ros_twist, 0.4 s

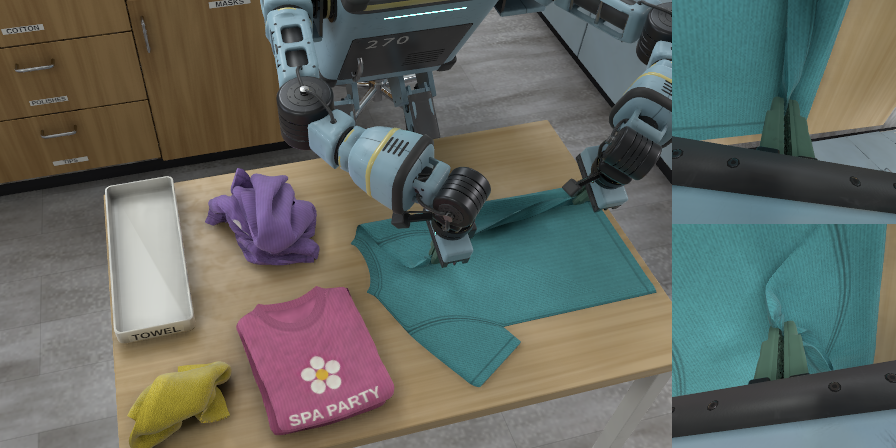R 603 -100 817, -24 0 -97, -97 0 24, 3. L 524 220 808, -40 -1 -92, -92 1 40, 3. Base. Camera 1354 -483 1828, -64 17 -75, 24 97 1

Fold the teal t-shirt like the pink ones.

right_twist: {linear: {x: 0.011, y: 0.000, z: -0.029}, angular: {x: 0.01, y: 0.03, z: 0.00}}
right_gripper: {position: 0.001}
left_twist: {linear: {x: 0.004, y: 0.000, z: -0.009}, angular: {x: 0.01, y: 0.03, z: 0.00}}
left_gripper: {position: 0.000}
cmd_vel: {linear: {x: 0.000, y: 0.000}, angular: {z: 0.000}}
